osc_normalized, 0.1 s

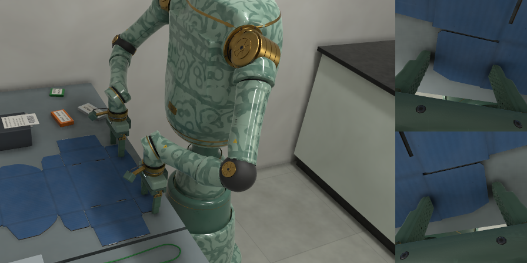R 275 -154 15, -1 4 -100, 0 -100 -4, 79. L 271 154 16, -1 -4 -100, 1 -100 4, 79. Base. Camera 731 1132 945, -44 -73 -52, -88 45 12

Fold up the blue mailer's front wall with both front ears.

[0.000, 0.001, -0.004, 0.000, 0.000, 0.000, -0.44, 0.001, 0.000, -0.005, 0.000, 0.000, 0.000, -0.44, 0.000, 0.000, 0.000]
